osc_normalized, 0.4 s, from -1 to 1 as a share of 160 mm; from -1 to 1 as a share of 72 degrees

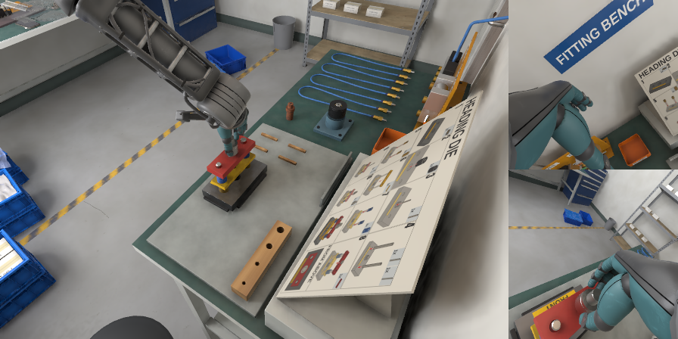R 210 -392 162, 0 0 -100, -51 86 0, 44, tips 15 17 124, 23 76 126, 6 76 126, -10 40 66. L 456 -57 497, 0 0 -100, -100 0 0, 96, tips 15 12 123, 21 -106 124, 4 -106 125, -13 -107 122. Camera 571 -803 658, -39 55 -74, 83 56 -3

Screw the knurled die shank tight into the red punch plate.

[0.008, -0.005, 0.004, 0.002, 0.006, 0.656, 0.09, 0.000, 0.000, 0.000, 0.000, 0.000, 0.000, 0.000, 0.000, 0.000, 0.000, 0.000, 0.000, 0.000, 0.000, 0.000, 0.000, 0.000, 0.000, -1.00, 0.000, 0.000, 0.000, 0.000, 0.000, 0.000, 0.000, 0.000, 0.000, 0.000, 0.000, 0.000]
